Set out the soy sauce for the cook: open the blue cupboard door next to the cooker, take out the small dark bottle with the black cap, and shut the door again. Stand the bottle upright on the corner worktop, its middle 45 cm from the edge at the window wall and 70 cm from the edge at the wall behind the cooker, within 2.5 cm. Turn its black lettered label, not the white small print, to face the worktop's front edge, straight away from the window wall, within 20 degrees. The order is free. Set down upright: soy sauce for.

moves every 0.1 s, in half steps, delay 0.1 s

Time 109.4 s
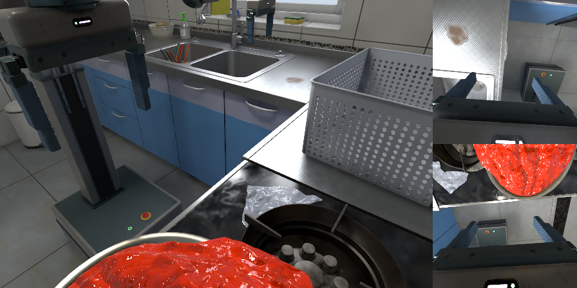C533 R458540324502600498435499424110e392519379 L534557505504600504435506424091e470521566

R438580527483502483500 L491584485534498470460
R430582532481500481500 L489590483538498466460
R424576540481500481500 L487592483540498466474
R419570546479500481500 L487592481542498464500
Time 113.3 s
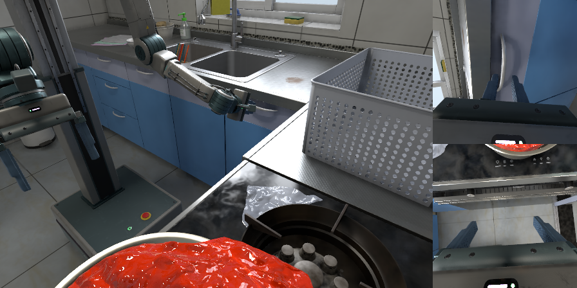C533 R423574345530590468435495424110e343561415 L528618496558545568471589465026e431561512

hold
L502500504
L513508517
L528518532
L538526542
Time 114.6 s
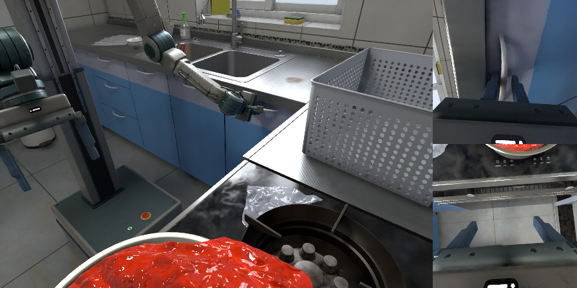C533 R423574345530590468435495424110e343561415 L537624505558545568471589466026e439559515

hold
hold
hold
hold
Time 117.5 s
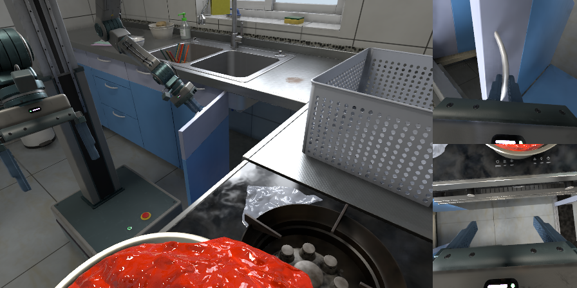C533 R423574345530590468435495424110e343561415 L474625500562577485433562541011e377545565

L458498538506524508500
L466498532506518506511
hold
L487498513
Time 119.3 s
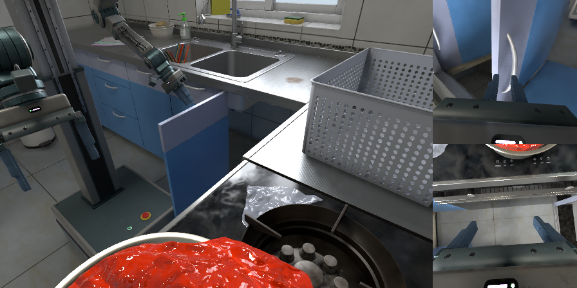C533 R423574345530590468435495424110e343561415 L466611503561576477441563551022e372537574

L599418411486494471500
L609434404483494473500
L616454398483494475500
L618474396483496475500
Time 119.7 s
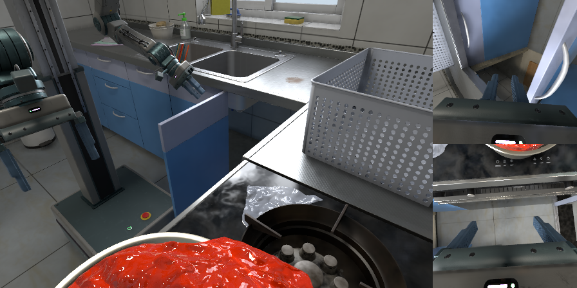C533 R423574345530590468435495424110e343561415 L480601491570566474448573544025e375543567

L618496396487496477500
L616516396487498481500
L612534398489498485500
L610546400489500487500
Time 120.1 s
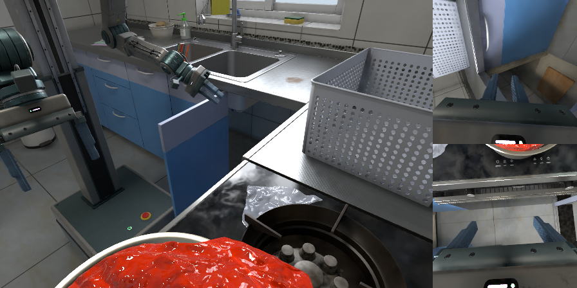C533 R423574345530590468435495424110e343561415 L498601475578555471456582538025e387554552

L608556402491500489500
L605560404490502491500
L603560404492502492500
L603558406492502494500
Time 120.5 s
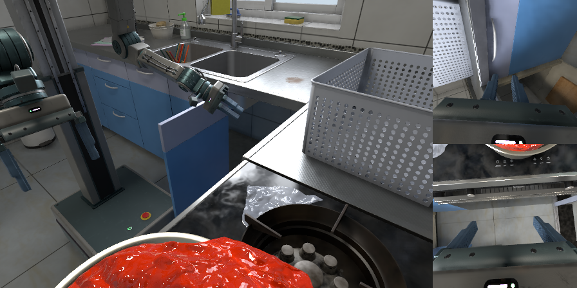C533 R423574345530590468435495424110e343561415 L517611458581548468461586533025e406561533

L599550409492502494500
L591542417494504496500
L576530428494504498500
L561518443
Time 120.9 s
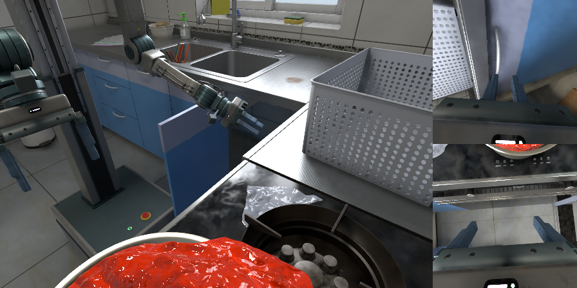C533 R424574345530590468435495424110e343561415 L532618445582545465465589530025e421562518

L540508462496502500500
hold
hold
hold
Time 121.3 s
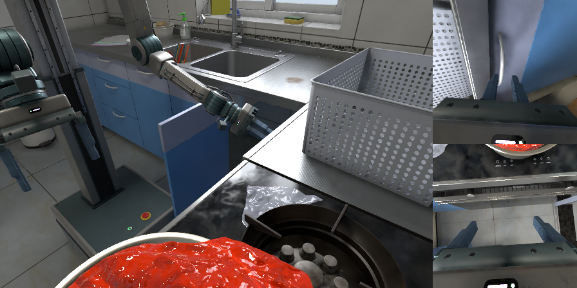C533 R423574345530590468435495424110e343561415 L538619440582544464465589529025e427561514

hold
hold
L518506493
L537516484
L551520479
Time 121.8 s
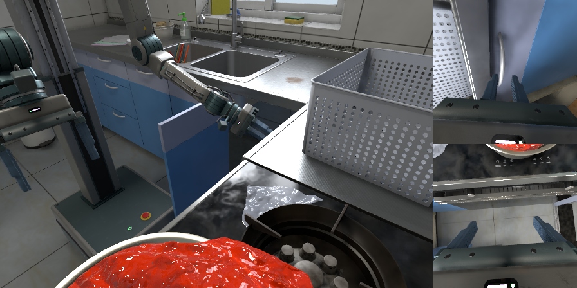C533 R423574345530590468435495424110e343561415 L538620440582544464465589529025e428561513

L553522477
L545518480
L535512484
L521506491
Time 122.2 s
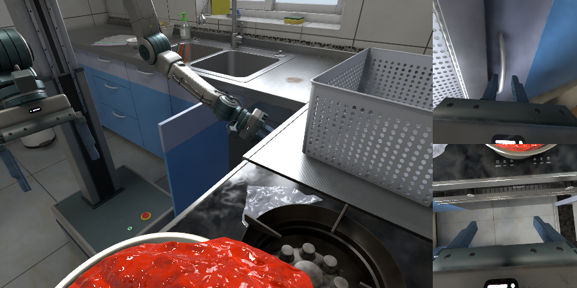C533 R424574345530590468435495424110e343561415 L546623436582544464465589529025e437559507

hold
hold
L500496500500500500475
L500496500
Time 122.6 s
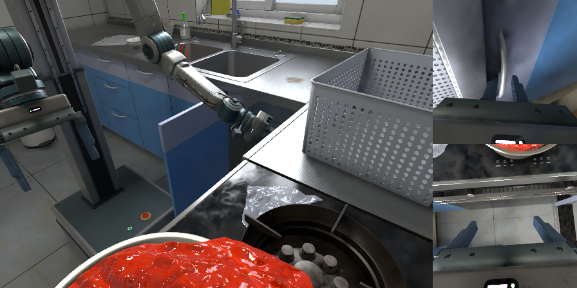C533 R423574345530590468435495424110e343561415 L549624435582544464465589529025e440558505

hold
hold
hold
hold
hold
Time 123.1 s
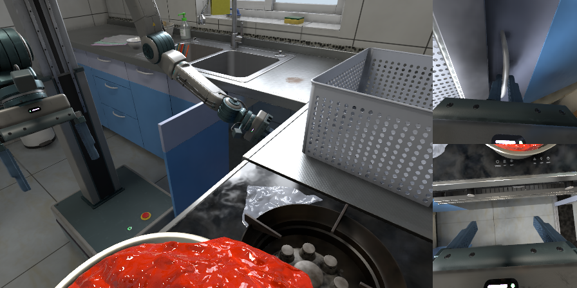C533 R423574345530590468435495424110e343561415 L549623435583543464466589530011e440558504

L492502508502496506500
L483502513505494512500
L471502520507490520500
L458502528509486527500
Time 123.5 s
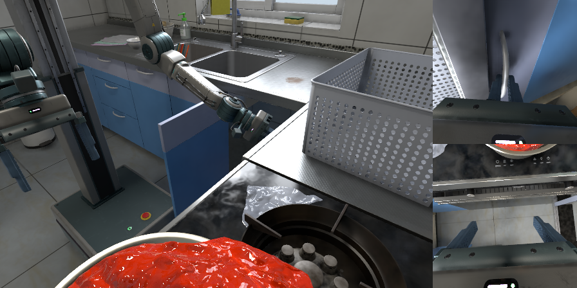C533 R424574345530590468435495424110e343561415 L548624436582546466464588531011e439558505

L442504533508484534500
L432504534508480540500
L424506532505478548500
L420506528501476550500
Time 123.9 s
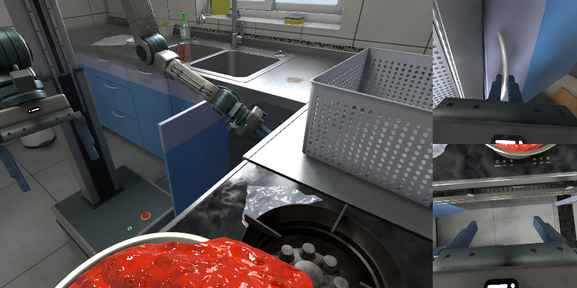C533 R423574345530590468435495424110e343561415 L540624440576561476447579532012e433560507

L417506523497474550500
L415506521493472550500
L413504515491470548500
L413504511487468545500
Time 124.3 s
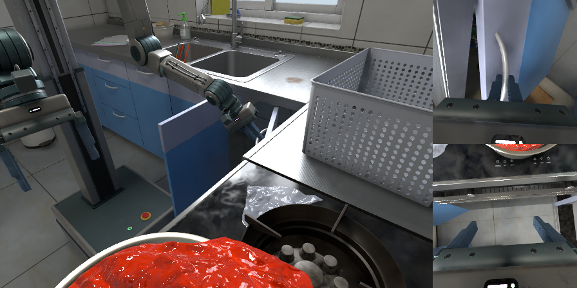C533 R423574345530590468435495424110e343561415 L526624444559580486423560522012e426561509

L414504505483468545500
L414504499480466543500
L416502495478464539500
L414502489476464537500
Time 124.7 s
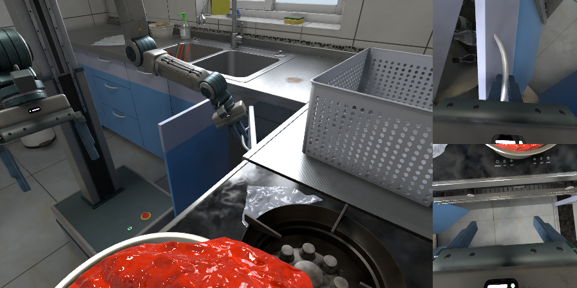C533 R423574345530590468435495424110e343561415 L514625445544589488411545507011e423561510

L415502483472462535500
L417500479470460530500
L417500473468458528500
L420500470467458524500
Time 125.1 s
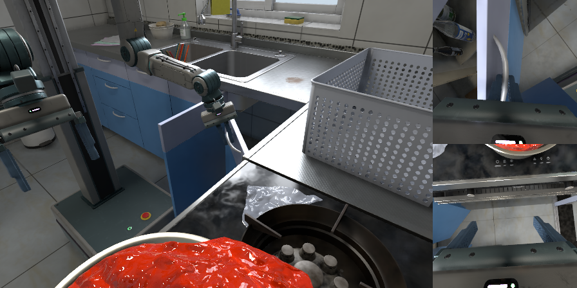C533 R423574345530590468435495424110e343561415 L501625442530594483405528485012e417562511

L424498466467458518500
L428498464467458514500
L438498465471460510500
L446496467474464507500
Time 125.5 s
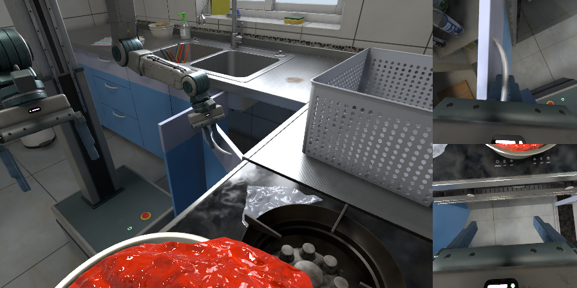C533 R423574345530590468435495424110e343561415 L489625437525593473408514463012e409562511

L459496472480470503500
L469496478484476501510
L481496487488482499507
L490496493
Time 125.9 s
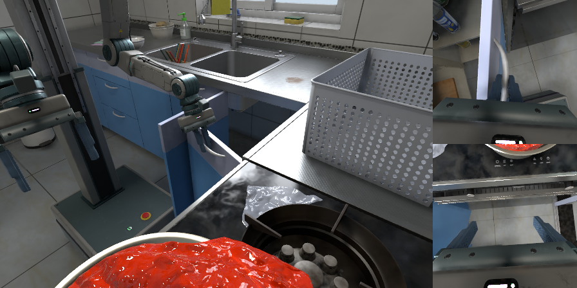C533 R423574345530590468435495424110e343561415 L482625432527590467414507449012e400561509

hold
hold
hold
hold
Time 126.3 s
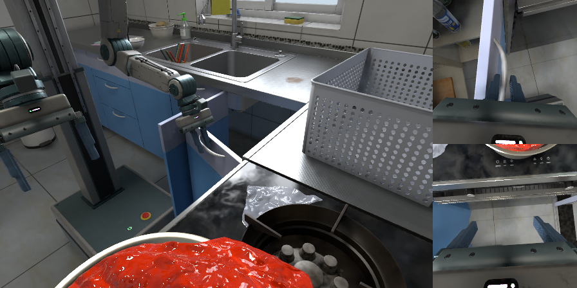C533 R423574345530590468435495424110e343561415 L482625432529590466416507447019e399561509

hold
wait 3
L491472510
L487446517502498502500
L497414518504494508500
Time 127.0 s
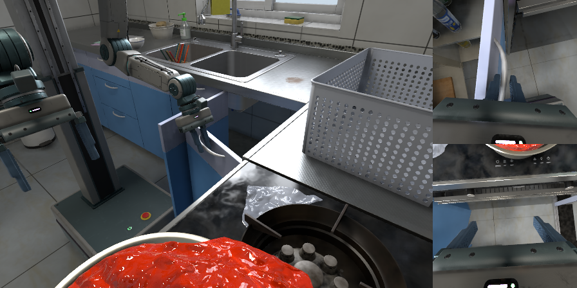C533 R423574345530590468435495424110e343561415 L482624432529590466416507446019e399561509

L517402511505488516500
L552412495509480527500
L583436481512474533538
L611472484514470535500
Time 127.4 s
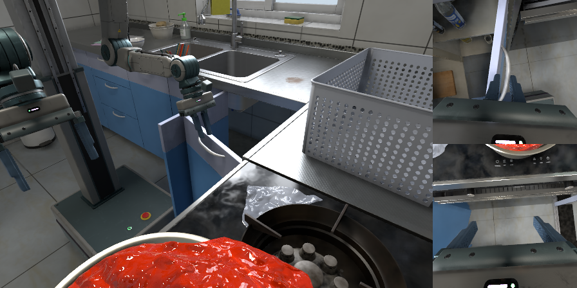C533 R423574345530590468435495424110e343561415 L487609433521593472420500439019e406561506

L628504495516468535500
L633532519514470529500
L630550539515474523500
L621564557513478517500
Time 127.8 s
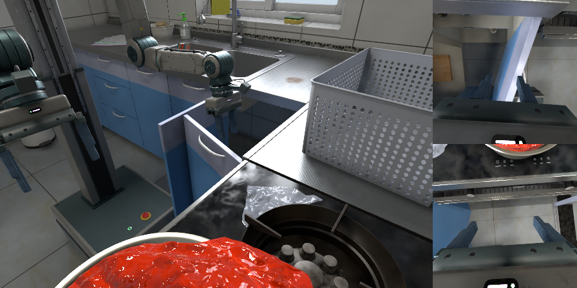C533 R424574345530590468435495424110e343561415 L504612432510598481430493429056e426560502

L615574566511480511500
L608582572512482509500
L604586576512484505500
L600588582512486503500
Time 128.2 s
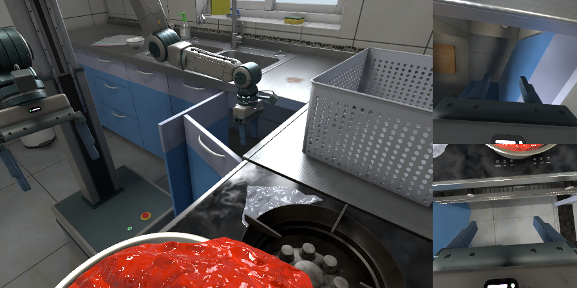C533 R423574345530590468435495424110e343561415 L524625444504599489440494421057e450554503

L594588583510488501500
L586584581510490501500
L576576574508492500500
L561564563506494498500
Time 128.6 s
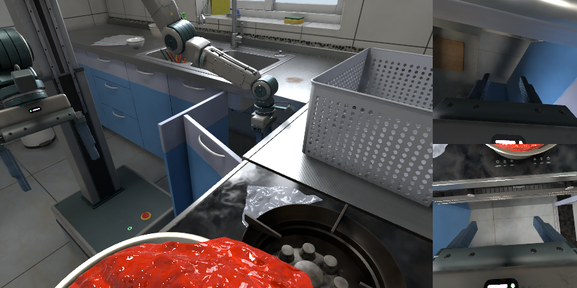C533 R424574345530590468435495424110e343561415 L536638454504600494444497417057e461549502

L547550553506494498500
L526530535
L513512521
hold
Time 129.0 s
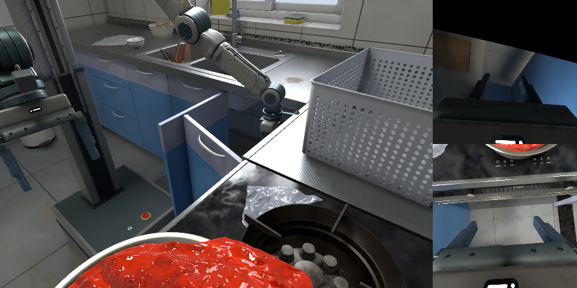C533 R424574345530590468435495424110e343561415 L544646462504600497446500416057e474539496

hold
hold
hold
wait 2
L496494500
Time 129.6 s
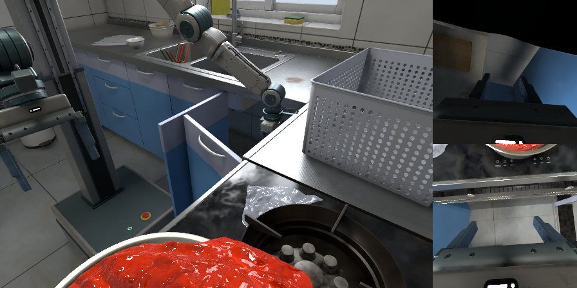C533 R424574345530590468435495424110e343561415 L544646463504600497447500415057e476537495

hold
hold
L496496500
hold
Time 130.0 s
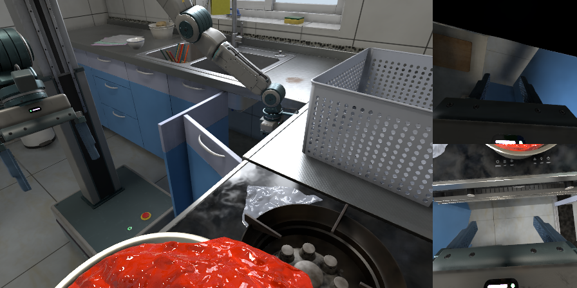C533 R423574345530590468435495424110e343561415 L544646462504600497447500416057e475538496

hold
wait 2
R498502500 L498500502e504500496
R498512500e504512498 L498508502e504508496
R498524500e504526498 L498522502e504522496
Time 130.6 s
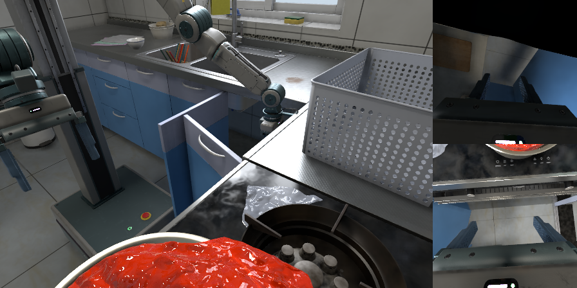C533 R423574345530590468435495424110e343561415 L544646462504600497447500416057e475538496

R498536500e504538498 L498534502e502536496
R498550502e502550500 L498548500e508540492
R498560502e502556500 L498558500e519534481
R498568502e500558502 L498566500e538510462
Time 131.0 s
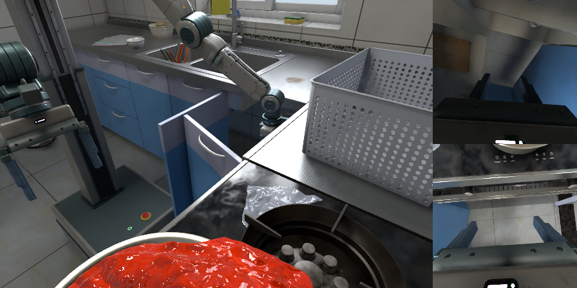C533 R423582345530590468435495424110e343568415 L544654462504600497447500415057e476544495

R498566500e502560500 L498564500e530524472
R498564500e502560500 L496562500e523532477
R498560500e502560498 L496558502e508550492
R498560502e502560498 L498556502e506550492
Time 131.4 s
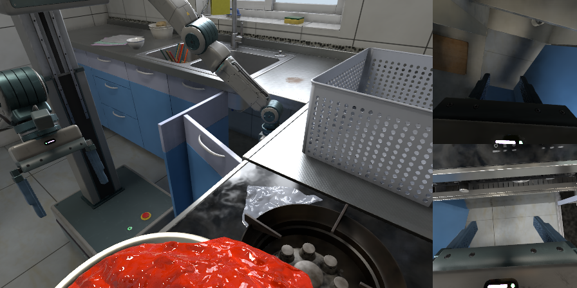C533 R424591345530590468435495424110e342575415 L544663462504600497447500416057e480546491

R498558502e504560498 L498556502e504556496
R498560500e504562498 L498556502e502560498
R498560500e504562498 L496558502e502560498
R498558500e504560498 L496556502e494570506
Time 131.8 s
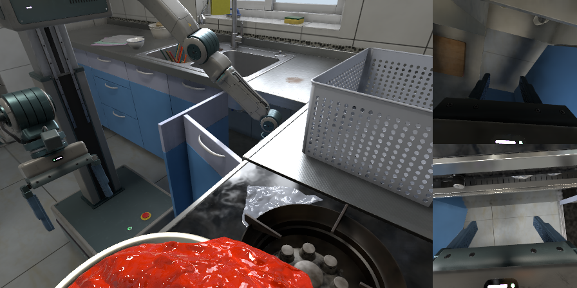C533 R423600345530590468435495424110e342585416 L544673462504600497447500416057e481555491

R498558500e504560498 L496556502e498562500
R498558502e504560498 L496556502e500560500
R498558502e504560498 L498556502e504556496
R498558500e504560498 L498554500e498564502
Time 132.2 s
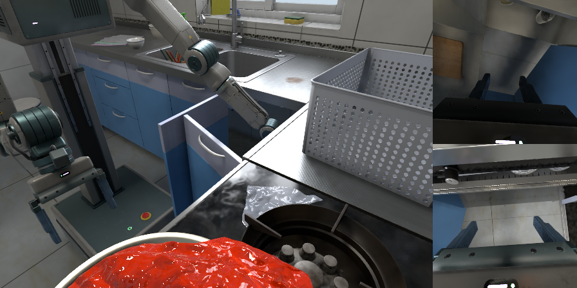C533 R423610345530590468435495424110e342594415 L544682462504600497447500415057e480564491

R498558500e504560498 L498554500e496564504
R498558500e504558498 L498556502e500560500
R498558500e504560498 L498556502e498562502
R498558500e504560498 L498556502e500562500
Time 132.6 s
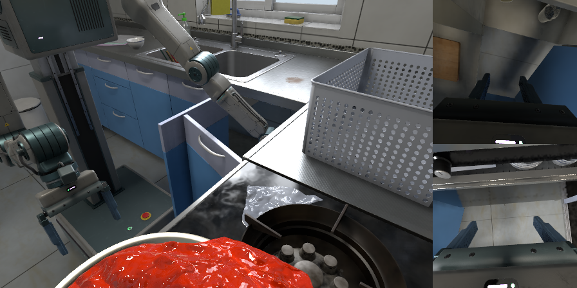C533 R423619345530590468435495424110e342604415 L544691462504600497447500416057e480574491

R500558500e504560498 L498556500e500560500
R500558502e504560498 L496556502e498564502
R498554502e504560498 L496550500e483582515
R498544502e506558494 L496542502e466600532
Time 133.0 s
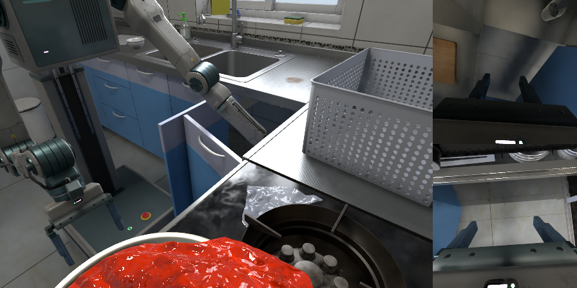C533 R424629345530590468435495424110e343615415 L544702462504600497447500415057e479587492

R498532500e506544494 L498528502e470582528
Re506528494 L498516502e483548517
hold
hold
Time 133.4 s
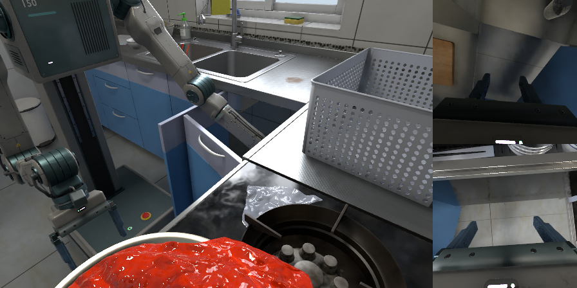C533 R424633345530590468435495424110e343621415 L544706462504600497447500416057e476597495

hold
R498500502
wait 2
L521488491499496490500
L545476480495492480500
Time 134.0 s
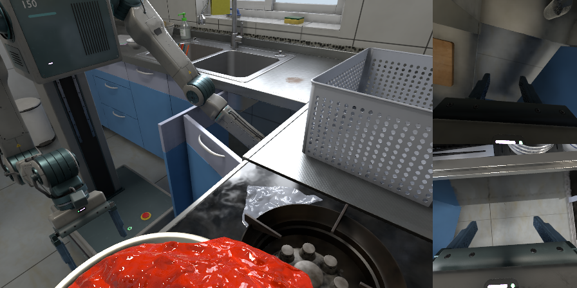C533 R423634345530590468435495424110e343621415 L544706462505600497447500415057e476597495

L572464470494488468500
L588456463490486461500
L596448461488484455500
L598444461487482453500
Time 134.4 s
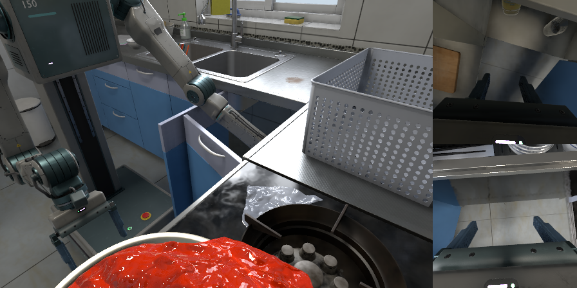C533 R423634345530590468435495424110e343621415 L555702458520598495452505412057e477595493

L598440465487482453500
L596434467487484453500
L596428467485486453500
L592424469485486453500
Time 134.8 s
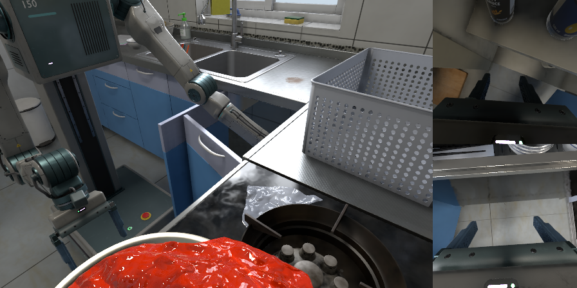C533 R423634345530590468435495424110e343621415 L568694453541591492461509408057e478594492

L588422473482488455500
L582422474482488457500
L567428480482492463500
L553438483486494469500
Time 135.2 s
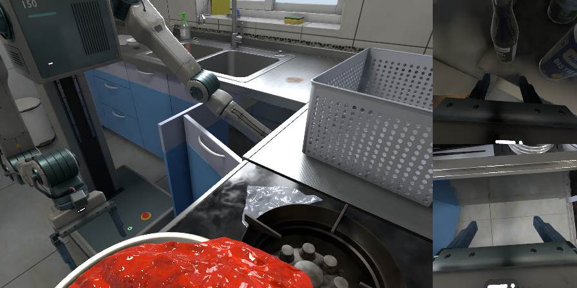C533 R423634345530590468435495424110e343621415 L584682448564576488472510405057e481589489

L533456490
L516472495495498490500
hold
hold
